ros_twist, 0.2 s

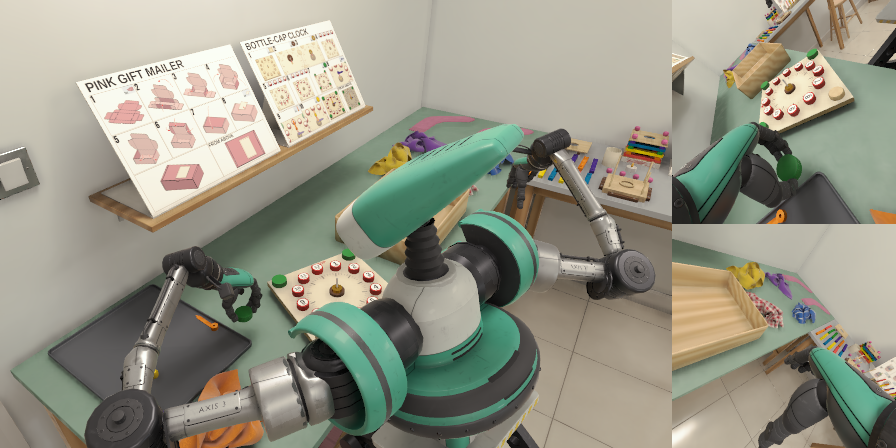R 223 -587 206, 1 2 -100, 65 -76 -1, 96, tips 15 -12 123, 21 106 124, 4 106 125, -13 107 122, -28 104 102. L 458 163 87, 0 0 -100, -9 100 0, 31, tips 15 -23 124, 24 -69 125, 6 -68 125, -10 -42 56, -22 -42 51. Base. Camera -239 528 824, 61 -57 -55, -68 -73 1

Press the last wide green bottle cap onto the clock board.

right_twist: {linear: {x: 0.000, y: 0.000, z: 0.000}, angular: {x: 0.00, y: 0.00, z: 0.00}}
right_gripper: {position: 0.096}
right_thumb: {thumb_x: 0.000, thumb_y: 0.000, thumb_z: 0.000}
right_index: {index_x: 0.000, index_y: 0.000, index_z: 0.000}
right_middle: {middle_x: 0.000, middle_y: 0.000, middle_z: 0.000}
right_ring: {ring_x: 0.000, ring_y: 0.000, ring_z: 0.000}
right_little: {little_x: 0.000, little_y: 0.000, little_z: 0.000}
left_twist: {linear: {x: -0.209, y: -0.167, z: 0.020}, angular: {x: 0.01, y: 0.02, z: -0.85}}
left_gripper: {position: 0.016}
left_thumb: {thumb_x: 0.000, thumb_y: 0.000, thumb_z: 0.000}
left_index: {index_x: 0.000, index_y: 0.000, index_z: 0.000}
left_middle: {middle_x: 0.000, middle_y: 0.000, middle_z: 0.000}
left_ring: {ring_x: 0.000, ring_y: 0.000, ring_z: 0.000}
left_little: {little_x: 0.000, little_y: 0.000, little_z: 0.000}
cmd_vel: {linear: {x: 0.000, y: 0.000}, angular: {z: 0.00}}
